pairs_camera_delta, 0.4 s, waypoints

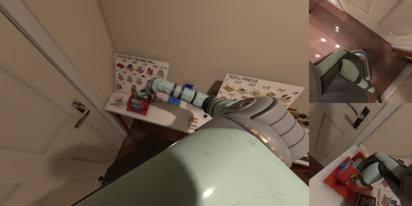R -84 -20 706, -4 55 84, -96 -25 12, 26, tips 12 20 104, 17 58 105, 4 60 106. L -261 526 784, 34 -39 85, 25 -84 -49, 81, tips 13 10 103, 18 -89 104, 3 -90 105. Base. Head -29 57. Camera 1562, 0 -54 -84

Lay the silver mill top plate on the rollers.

R: position x=+38 y=-13 z=-33 rotation rx=+0.0 ry=+5.8 rz=+8.2 grip=+16 thumb thumb_x=+0 thumb_y=-8 thumb_z=+0 index index_x=+0 index_y=+9 index_z=+0 middle middle_x=+0 middle_y=+7 middle_z=+0 | L: rotation rx=+0.1 ry=+0.0 rz=+0.0 thumb thumb_x=+0 thumb_y=+0 thumb_z=+0 | base forward=+0 left=+0 turn_left=+0.0
